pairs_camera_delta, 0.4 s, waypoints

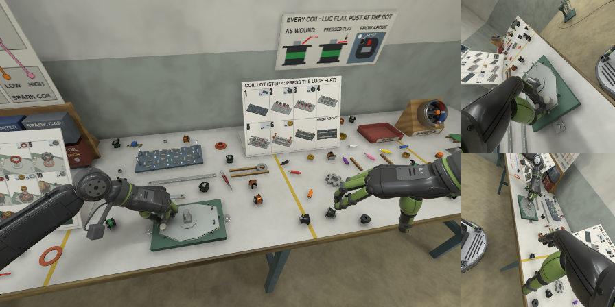R 282 125 416, 0 74 67, -88 -31 35, 96, tips 15 -12 123, 21 106 124, 4 106 125, -13 107 122, -28 104 102. L -199 192 602, 0 65 76, -99 13 -11, 2, tips 15 -36 124, 23 -44 122, 7 -62 125, -10 -43 56, -22 -42 51. Base. Head 6 41. Camera 1383, 0 -75 -66

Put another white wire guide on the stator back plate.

R: position x=+0 y=+0 z=+0 thumb thumb_x=+0 thumb_y=+0 thumb_z=+0 index index_x=+0 index_y=+0 index_z=+0 middle middle_x=+0 middle_y=+0 middle_z=+0 ring ring_x=+0 ring_y=+0 ring_z=+0 little little_x=+0 little_y=+0 little_z=+0 | L: position x=+0 y=-3 z=-3 rotation rx=+0.2 ry=+0.1 rz=+0.0 grip=-2 thumb thumb_x=+0 thumb_y=-21 thumb_z=-8 index index_x=-2 index_y=+4 index_z=-2 middle middle_x=-1 middle_y=+16 middle_z=-8 ring ring_x=+0 ring_y=+0 ring_z=+0 little little_x=+1 little_y=+1 little_z=+1 | base forward=+0 left=+0 turn_left=+0.0 | head pan=+0.1 tilt=+0.0
